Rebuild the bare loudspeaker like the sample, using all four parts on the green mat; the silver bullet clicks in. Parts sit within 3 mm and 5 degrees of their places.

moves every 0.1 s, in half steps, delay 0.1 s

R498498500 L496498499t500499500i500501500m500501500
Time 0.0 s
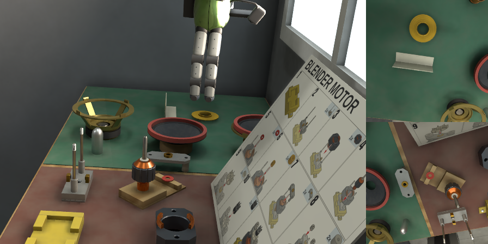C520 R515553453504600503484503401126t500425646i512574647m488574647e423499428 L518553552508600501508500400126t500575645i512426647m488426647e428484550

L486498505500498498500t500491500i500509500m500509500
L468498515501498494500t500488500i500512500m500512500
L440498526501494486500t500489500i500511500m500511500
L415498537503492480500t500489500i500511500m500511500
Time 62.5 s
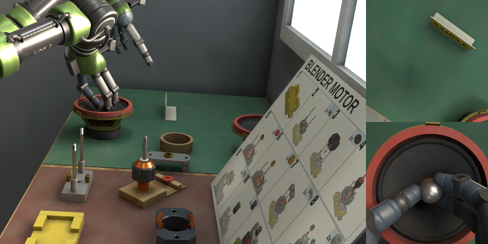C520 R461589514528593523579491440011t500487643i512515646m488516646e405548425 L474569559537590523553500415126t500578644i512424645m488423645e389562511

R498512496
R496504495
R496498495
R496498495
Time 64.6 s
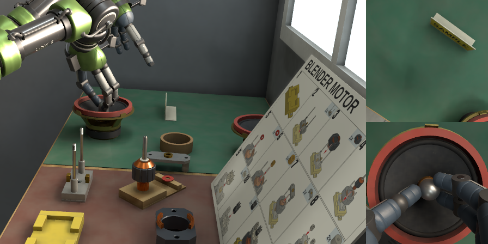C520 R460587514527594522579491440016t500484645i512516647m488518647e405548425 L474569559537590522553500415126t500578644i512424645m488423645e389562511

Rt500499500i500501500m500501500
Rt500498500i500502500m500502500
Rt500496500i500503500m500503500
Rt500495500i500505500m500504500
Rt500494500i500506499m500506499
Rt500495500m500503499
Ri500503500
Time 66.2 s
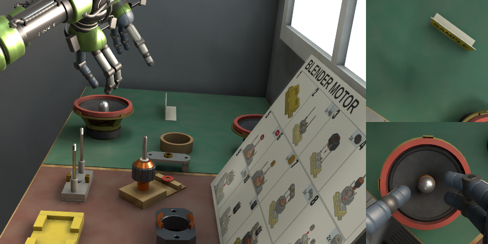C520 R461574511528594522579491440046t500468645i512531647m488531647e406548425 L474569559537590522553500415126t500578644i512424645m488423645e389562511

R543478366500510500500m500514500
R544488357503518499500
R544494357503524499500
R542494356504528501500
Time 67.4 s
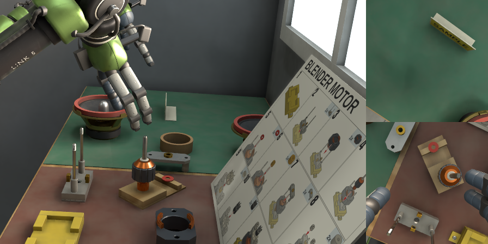C520 R482569448535592516549496413079t500451645i512548647m488548647e401560396 L474569559537590522553500415126t500578644i512424645m488423645e389562512

R544498357504534498500
R544498361504532498500
R540498371503528499500
R534498391503522499500
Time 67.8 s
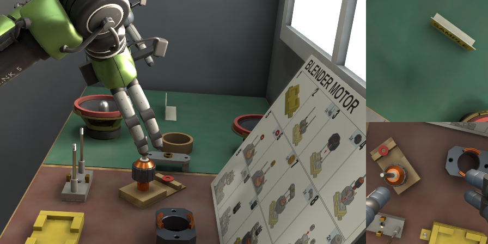C520 R490569423538592511529499404079t500451645i512548647m488548647e400561387 L474569559537590522553500415126t500578644i512424645m488423645e389562512

R524498416502516501500
R514498447500510500500
R506498473
hold
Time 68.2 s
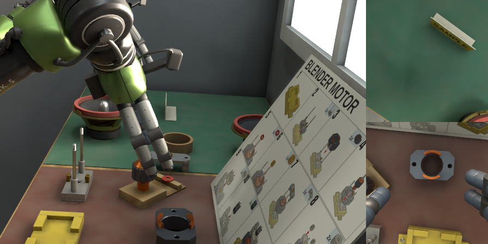C520 R495569410539592508521500402079t500451645i512548647m488548647e402561385 L474569559537590522553500415126t500578644i512424645m488423645e389562512

hold
hold
hold
hold
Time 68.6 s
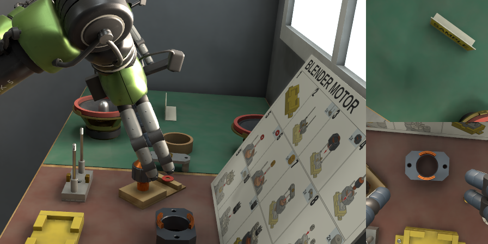C520 R495569409539592508520500402079t500451645i512548647m488548647e402561385 L474569559537590522553500415126t500578644i512424645m488423645e389562512

hold
hold
hold
hold
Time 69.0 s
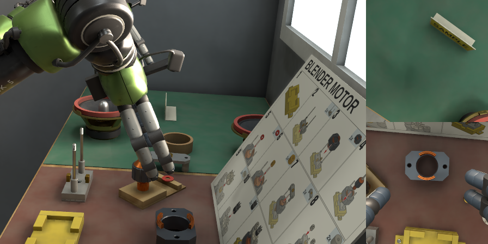C520 R495569409539592508521499402079t500451645i512548647m488548647e402561385 L474569559537590522553500415126t500578644i512424645m488423645e389562512

hold
hold
hold
hold
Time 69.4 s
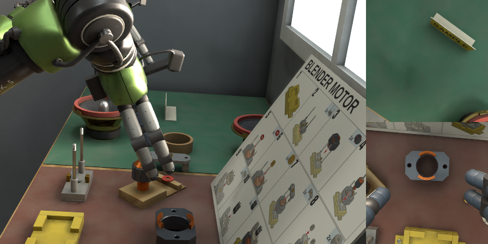C520 R495569409539592508521499402079t500451645i512548647m488548647e402561385 L474569559537590522553500415126t500578644i512424645m488423645e389562512

done
